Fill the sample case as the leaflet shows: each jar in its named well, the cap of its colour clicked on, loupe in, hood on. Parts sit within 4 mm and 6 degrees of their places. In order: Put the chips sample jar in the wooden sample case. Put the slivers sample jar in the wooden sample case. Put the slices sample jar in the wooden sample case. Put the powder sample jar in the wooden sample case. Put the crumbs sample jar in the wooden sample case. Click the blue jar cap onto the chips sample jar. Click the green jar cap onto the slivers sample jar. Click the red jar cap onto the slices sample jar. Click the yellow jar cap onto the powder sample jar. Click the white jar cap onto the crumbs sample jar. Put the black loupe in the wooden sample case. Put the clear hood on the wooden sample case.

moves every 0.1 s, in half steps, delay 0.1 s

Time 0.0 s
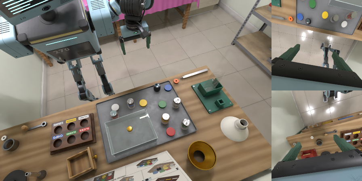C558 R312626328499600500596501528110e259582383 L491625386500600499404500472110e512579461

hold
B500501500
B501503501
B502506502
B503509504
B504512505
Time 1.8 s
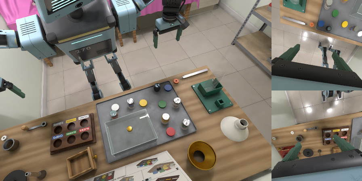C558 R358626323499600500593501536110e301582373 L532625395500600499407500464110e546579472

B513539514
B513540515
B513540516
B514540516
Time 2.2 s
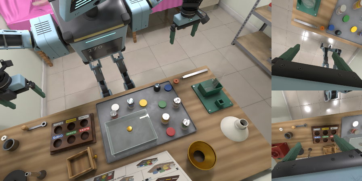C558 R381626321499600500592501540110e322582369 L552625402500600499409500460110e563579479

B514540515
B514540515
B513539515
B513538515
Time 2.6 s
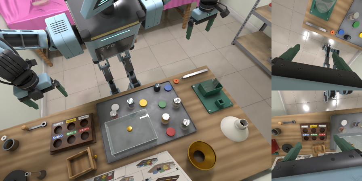C558 R406627321499600500590501544110e345582366 L573625409500600499411500455110e580579487

B513538514
B512537514
B512535513
B511533513
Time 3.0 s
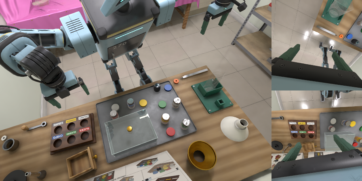C558 R429627322499600500588501548110e366582364 L592625417501600499413500451110e596579495

B511532512
B510530511
B510527510
B509525510
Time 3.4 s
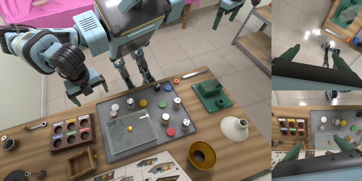C558 R449626323499600500586501551110e384582363 L608625425501600499414500448110e609579502

B508523509
B507520508
B506517506
B505514505
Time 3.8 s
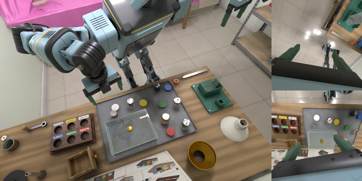C558 R463626325499600500584501554110e397582363 L619625430500600499416500446110e618579508

B504512505
B503509504
B502506502
hold
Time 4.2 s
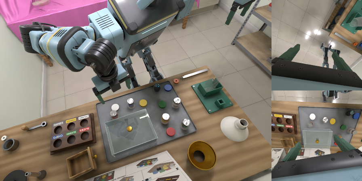C558 R470626326499600500584501555110e404582363 L625625434500600499417500445110e623579511

hold
hold
hold
hold
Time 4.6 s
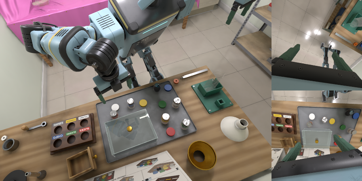C558 R471627326499600500584501555110e404582363 L625625434501600499417500445110e623579511

R504502505503496501500
R504508513507492502500
R508514525511486507500
R514518535514480512500
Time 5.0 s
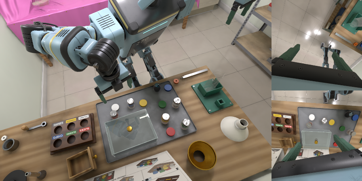C558 R471627327499600502582500557110e405582362 L625625434501600499417500445110e623579511

R518520541517474513500
R518522541517474513460
R511518532515478514460
R506516525513480513460
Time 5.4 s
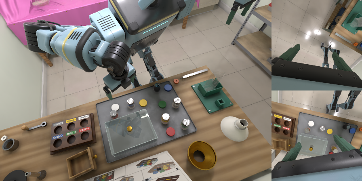C558 R475631335488599512571500571109e411579360 L626625434501600500417500445110e623579511

R504516520511480513461
R504524518511480513500
R506542519509484510500
R508560518506490506500
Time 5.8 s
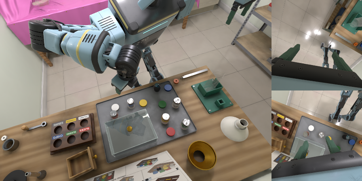C558 R476635340475595518559500580056e418577357 L625625434501600499417500445110e623579511

R508574516
R506582513
R503586510
R502584506
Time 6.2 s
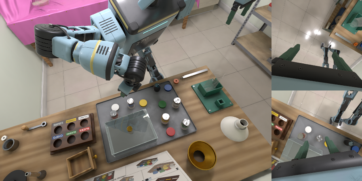C558 R477651343471594519556500583056e421580353 L625625434501600499417500445110e623579511

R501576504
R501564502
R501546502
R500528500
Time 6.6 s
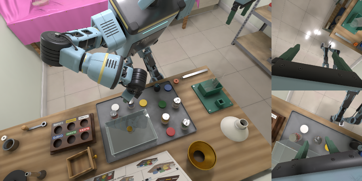C558 R478667344472594519556500583056e425584349 L625625434501600499417500445110e623579511

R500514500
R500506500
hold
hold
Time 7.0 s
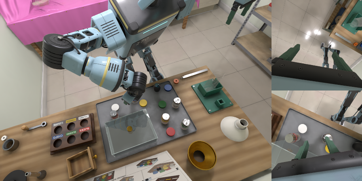C558 R478671344472594519556500583056e425586348 L625625434501600499417500445110e623579511

hold
R494498500501496502500
R485496499501490504500
R470494497504484505500e482508504
